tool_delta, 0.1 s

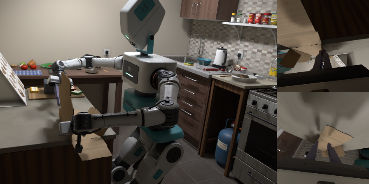R -357 469 1278, 34 61 -71, 79 23 57, 40. L -250 494 1005, -35 52 77, -91 1 -42, 6. Base. Camera 1385, 2 28 96, 100 -9 0

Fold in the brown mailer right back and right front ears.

R523457512502490527500 L503501501499501500494 B500500500
